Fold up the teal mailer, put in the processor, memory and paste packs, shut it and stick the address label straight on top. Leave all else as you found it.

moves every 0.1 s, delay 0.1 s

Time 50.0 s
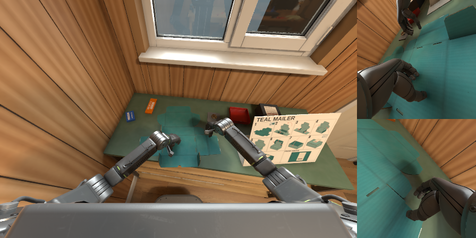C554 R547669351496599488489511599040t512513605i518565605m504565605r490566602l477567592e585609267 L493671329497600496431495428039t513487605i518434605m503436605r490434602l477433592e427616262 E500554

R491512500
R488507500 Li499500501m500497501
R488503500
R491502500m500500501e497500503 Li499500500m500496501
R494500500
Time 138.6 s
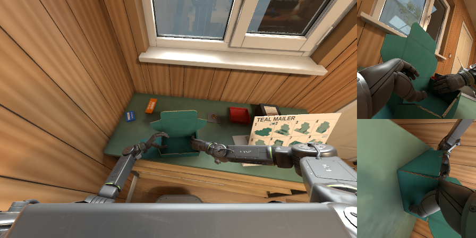C554 R525667335498562578400506493015t513525604i518552604m504552604r490552601l477555591e600588281 L482656329596528497483549415039t512487604i518435605m503435605r490434602l478432592e432621248 E500554

Ri500512501m500512501r500510501l500511500
Rm500508501r500509500l500507500
Rt500498500i500503500
Ri500502500l500502500
hold
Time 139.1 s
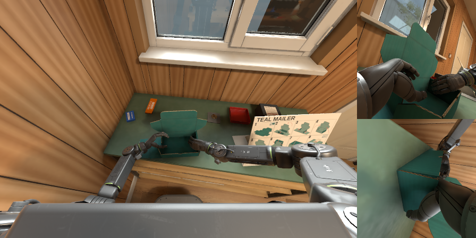C554 R525667335498562578400506493039t512514604i518565605m504565605r490565602l477567592e600588281 L482656329596528497483549415039t512487604i518435605m503435605r490434602l478432592e432621248 E500554

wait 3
R501501501501500501500 Ll496500499
R504499501497500504500
R507496501494499507500 Ll496500500
R506492500494499506500 Ll496501500
R504485497494499504500
R501474494491500502500 Ll496502501
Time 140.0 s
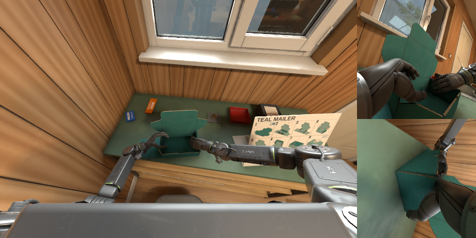C554 R527666335494566575400500492039t512514604i518565605m504565605r490565602l477567592e603587278 L481656329596528497483549415039t513486604i518435605m503435605r490434602l477432591e432621247 E500554

R499466493486500501500 Ll496501501
R500464494482503501500
R502467495479506501500
R503473496478510503500
R504479497479513504500 Ll496502501
